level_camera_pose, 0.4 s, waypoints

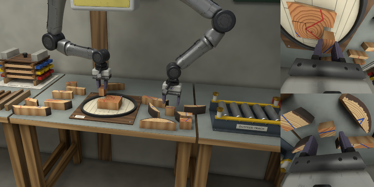R 175 576 1211, 0 100 0, -96 0 27, 64. L -204 537 1315, 0 100 0, -99 0 17, 28. Base. Camera 1454, 1 40 92, 100 -2 0
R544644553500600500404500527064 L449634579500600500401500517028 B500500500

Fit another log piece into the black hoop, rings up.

R544649553 L449642578500600500401500516018
